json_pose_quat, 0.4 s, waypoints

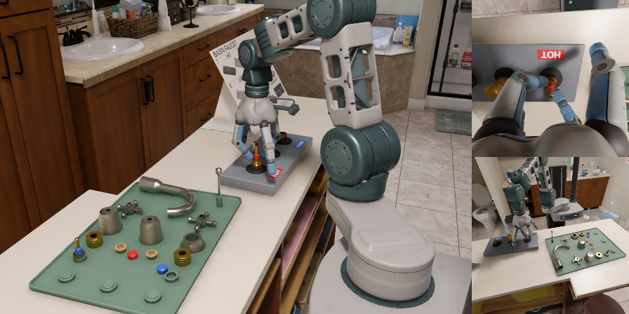R 411 -351 78, 0 0 -100, 76 65 0, 18, tips 0 -18 157, 98 0 155, 0 18 157, -98 0 156. Base. Camera 83 696 589, 31 -85 -43, -94 -34 -1
{"arm": {"position": [0.411, -0.351, 0.078], "rotation": [0.001, -0.418, -0.909, 0.001], "gripper": 0.018, "thumb": [0.000, -0.018, 0.157], "index": [0.098, 0.000, 0.155], "middle": [0.000, 0.018, 0.157], "ring": [-0.098, 0.000, 0.156]}, "base": [0.000, 0.000, 0.000]}

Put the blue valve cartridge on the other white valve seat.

{"arm": {"position": [0.411, -0.351, 0.084], "gripper": 0.027, "thumb": [0.000, -0.023, 0.157], "index": [0.121, 0.000, 0.141], "middle": [0.000, 0.023, 0.157], "ring": [-0.122, 0.000, 0.140]}}
